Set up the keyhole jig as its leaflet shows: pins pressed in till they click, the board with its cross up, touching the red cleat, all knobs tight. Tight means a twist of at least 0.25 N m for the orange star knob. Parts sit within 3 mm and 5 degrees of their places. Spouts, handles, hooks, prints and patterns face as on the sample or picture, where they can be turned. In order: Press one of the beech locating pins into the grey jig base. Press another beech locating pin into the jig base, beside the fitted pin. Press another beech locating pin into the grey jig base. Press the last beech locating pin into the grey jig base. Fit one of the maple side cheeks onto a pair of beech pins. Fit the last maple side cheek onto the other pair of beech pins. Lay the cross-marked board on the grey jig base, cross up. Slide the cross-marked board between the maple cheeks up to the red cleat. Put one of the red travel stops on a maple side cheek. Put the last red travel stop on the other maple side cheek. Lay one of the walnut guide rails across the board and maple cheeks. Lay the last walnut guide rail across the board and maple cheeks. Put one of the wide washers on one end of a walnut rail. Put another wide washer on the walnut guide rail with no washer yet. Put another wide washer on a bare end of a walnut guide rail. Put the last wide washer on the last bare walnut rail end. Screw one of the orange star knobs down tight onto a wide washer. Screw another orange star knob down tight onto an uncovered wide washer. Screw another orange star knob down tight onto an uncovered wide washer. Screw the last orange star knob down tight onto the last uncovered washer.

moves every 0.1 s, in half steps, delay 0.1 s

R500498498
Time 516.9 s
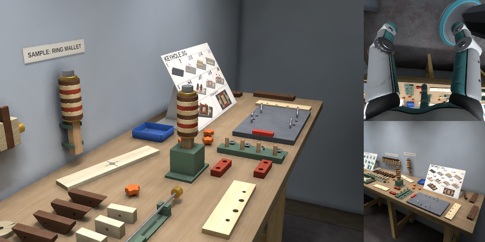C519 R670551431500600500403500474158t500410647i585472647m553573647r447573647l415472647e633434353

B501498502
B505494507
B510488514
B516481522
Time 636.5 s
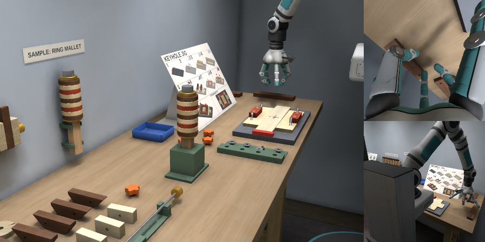C519 R604594662500600500410501544049t500468647i613464629m519526647r481526647l387464629e639450612

R504500509500476500500t500496500m503503500r498503500
R509500518500456500500t500492500m505506500r495506500
R511502525500438500500t500492500m505507500r495506500
R512502531500424502500m503505500
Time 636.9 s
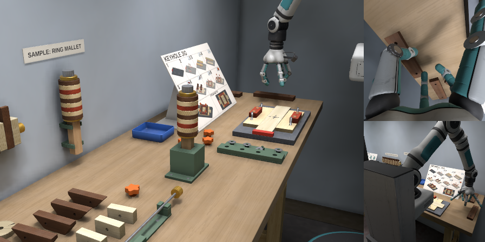C519 R605594666501600499401501515061t500461647i613464629m523531647r477531647l387464629e640451614

R513502535500416502500
R515502536500412500500
R515502536502410500500
R514504533502412500500
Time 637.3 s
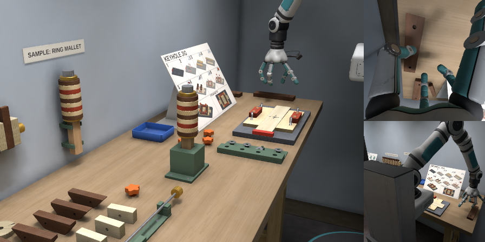C519 R608595674500600499412500452066t500459647i613464629m524533647r476533647l387464629e641454618

R514504531500418500500
R511506527500432500500
R509508518502450500500
R504510509502470500500
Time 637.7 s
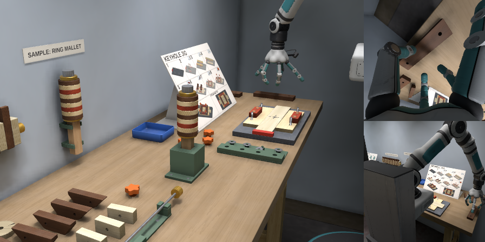C519 R610597679500600500446500416066t500459647i613464629m524533647r476533647l387464629e642457621

R504510503500488500500
R502508500500496500500
R502504498
hold
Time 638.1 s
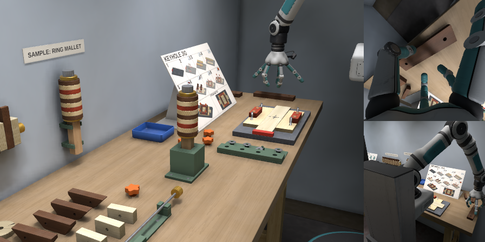C519 R610599680500600500452500412066t500459647i613464629m524533647r476533647l387464629e641458622

hold
hold
R500510500500502500500
R500522500
R500538500500502500500
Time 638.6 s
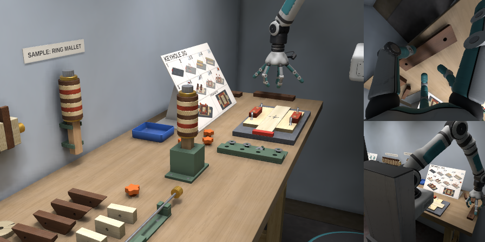C519 R610600680500600500451500413066t500459647i613464629m524533647r476533647l387464629e641459623

R500550500
R500548500
R502538498
R502522498
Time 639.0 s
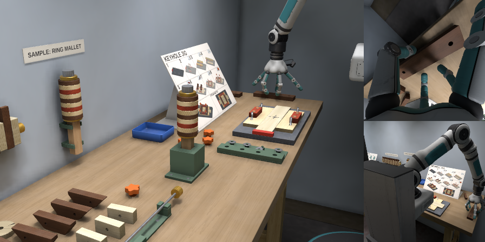C519 R610610680501600500451500413066t500459647i613464629m524533647r476533647l387464629e638466628

R502510498
R500502498
hold
hold
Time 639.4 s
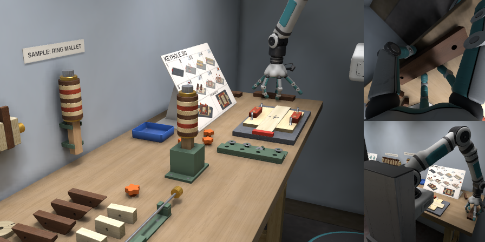C519 R610613680500600500450500413066t500459647i613464629m524533647r476533647l387464629e638467628

hold
R502500498t500504500m498497500r502497500
Rt500508500m496494500r505494500
Rt500510500m494492500r506492500
Rt500508500m493491500r507491500
Rt500506500m497496500r503495500
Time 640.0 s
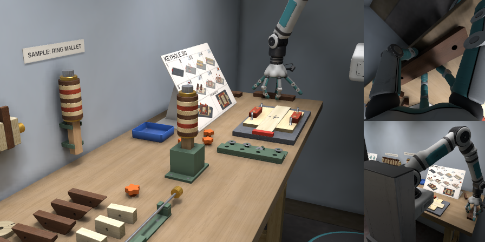C519 R610613680500600500450500413051t500467647i613464629m520527647r480527647l387464629e638467628

Rt500507497i499500501m498496498r503495498
Rt500519490i495501504m492488493r508487492l503501502
Rt500528484i494502505m487480488r514480487l506502505
R501492496t500528484i494502505m487480488r513479487l506502505
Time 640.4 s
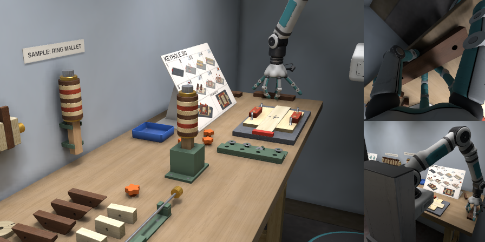C519 R610613680500600500450500413046t500469646i610464631m517526646r483526647l389464631e638467628

R498486487t500529483i494502505m487478487r513476486l506502505
R495476466t500530482i494502505m488477487l506502505
R490470439i494502504l506502504
R484466409i494502504r511475486l506502504
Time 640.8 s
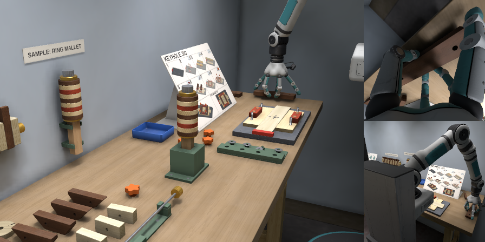C519 R609609674500600500450500413044t500470646i602467638m516526645r484526646l397467638e638462624

R478466385500498500500i494502504m489476487l507502504
R476468375500496500500i493502504m490476487l507502504
R477468371
R479468371i493503504r510474486l507503504
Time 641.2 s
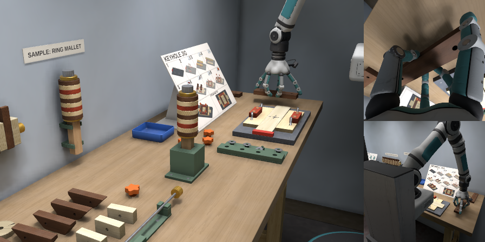C519 R604603648500600501452501412044t500470646i597467641m516526645r484526646l404468641e635451609

R479468371498498502500
R477470373498496502500i494503503m491475487l506503503
R477470373
R478470375500498500500
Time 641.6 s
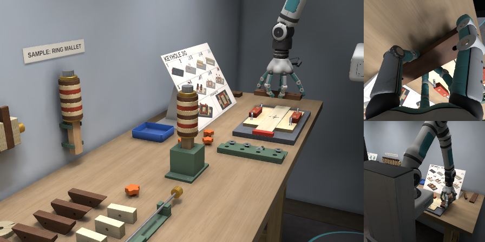C519 R599596621500600501453501412044t500470646i593468643m516526645r484526646l407468643e635442593

R479474383r509473486l504503502
R484484407498498500500
R489496434
R495504466m492475487r508473486
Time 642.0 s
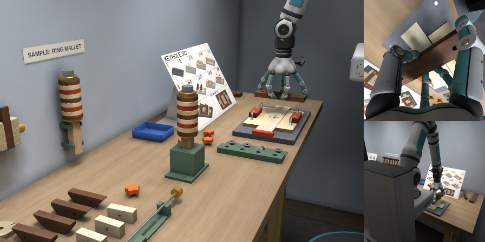C519 R595593600501600501454501411044t500470646i592468643m516526645r484526646l409468643e635438581

R498506487
hold
R502500502t500530482m493474488r507473487l502503502
R502498502
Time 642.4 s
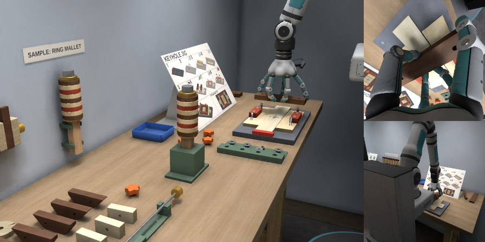C519 R595594598501600500454501411044t500470646i592468643m516526645r484526646l409468643e634439581

hold
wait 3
R504498503m494474488r506473487
hold
hold
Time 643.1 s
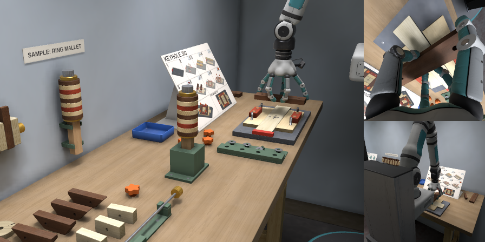C519 R595594599500600500454500411045t500470646i592468643m516526646r484526646l408468643e634439581

R502498500
Rm495474488r505472487
R502500500
R502504500
R502506500500498502500
R502508500
Rm496474488r504472487
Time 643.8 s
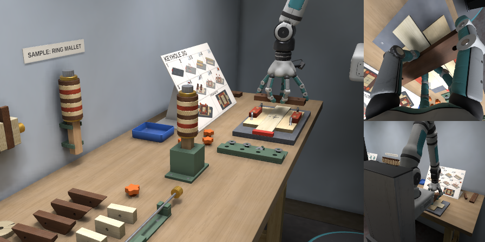C519 R595595599500600500455500411045t500470646i592468643m516526646r484526646l408468643e632440582

hold
hold
R504502499
R504508499
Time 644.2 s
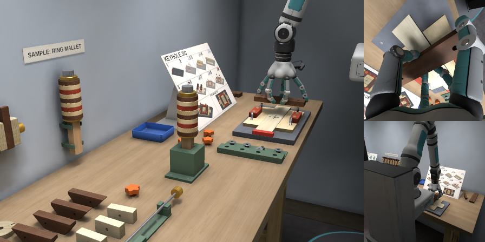C519 R595596599500600500455500411045t500470646i592468643m516526646r483526646l408468643e632440582

R504514501m497474488r503472487
R502516500
R502514500
R504510501
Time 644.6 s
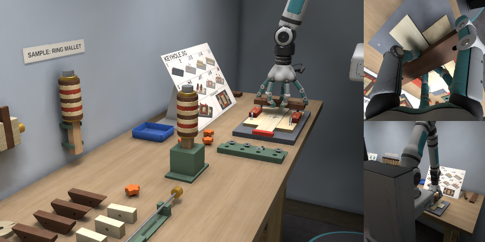C519 R595600598500600500455500411045t500470646i592468643m517526646r483525646l408468643e629442583

Rm498474488r502472487
hold
R502498500
hold
R502500500
R502504500m499474489
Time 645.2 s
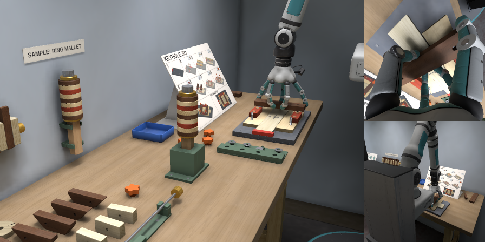C519 R595601599500600500455500411045t500470646i592468643m517525646r483525646l408468643e628443584

R502510500
R504518501
R504522501
R502518500m500474489r501472488
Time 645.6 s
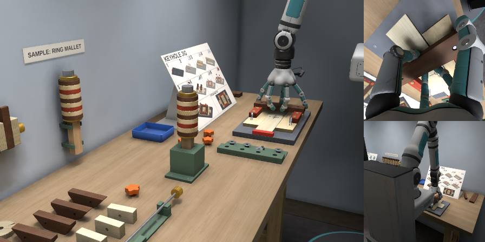C519 R595604599500600500455500411045t500470646i592467643m517525646r483525646l408468643e625445585

R502510500
R502504500
hold
hold
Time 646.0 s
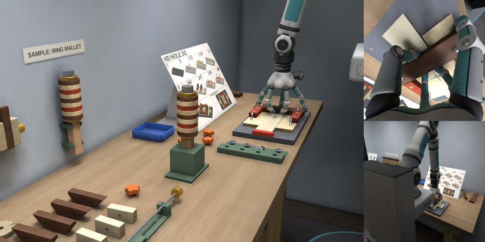C519 R595606599500600500455500411045t500470646i592467643m517525646r483525646l408468643e624446586

Rt500516493i499502501m499486496r501485495l501502501
R504500501t500499500i500500501m500499500r500499500l500500501
Ri500501500m501500500r499500500l501500500
Ri500501500m501500500r499500500l500501500
Rt500500499i501500499m501500500r499500500l501501500
Rt500499500i500501500m501500500l500501500
R502498500t500496500i501501500m504503500r496503500l499501500
R502496498t500491500i506500497m508507500r492507500l494501497
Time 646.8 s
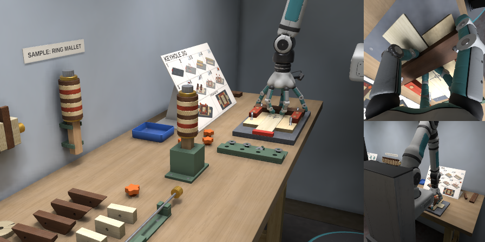C519 R595606599500600500455500411051t500466646i593467643m518528646r482528646l408467643e624446586

R502488500t500492500i516498490m508507500r491507500l487499493
R504478503m504504500r495504500l483497489
R502464513i512498492m501501500r499501500l487497490
R495454525i507498494
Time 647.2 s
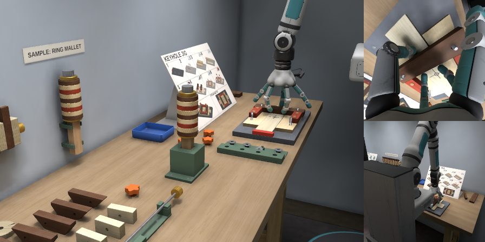C519 R595602600500600500455500411068t500459646i608465633m525534646r475534646l392465633e627443585

R488456551m499499500r501499500l496499496
R480466578498502500500l494498494
R473482601
R471494614i501500499l494498494
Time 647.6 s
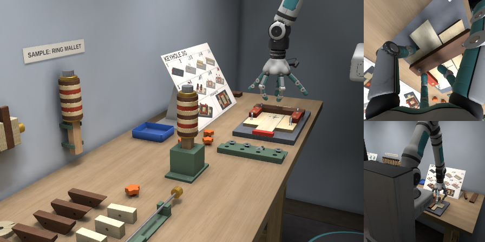C519 R590595615500600499455499411067t500458646i612464630m524533646r476533646l391465633e632442590

R470498618l496499496
R470498618502502500500
R468498618l496499496
R468498618
